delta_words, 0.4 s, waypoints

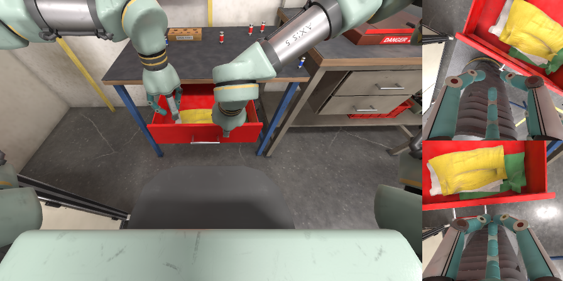R 44 380 323, 1 93 37, 82 20 -54, 5, tips 0 -12 147, 8 5 147, -8 5 147. L -131 327 341, 0 100 0, 50 0 87, 32, tips 0 24 146, 21 -12 147, -21 -12 147. Base. Head 0 55. Camera 1187, -1 82 57, 100 1 0

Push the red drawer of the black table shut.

R left 33 down 45 near 1 tipaway 12 ccw 5 tipright 2 close 5t500507498i493496498m506496498 L tipaway 0 close 1t500500500i500500500m500500500 B500500500
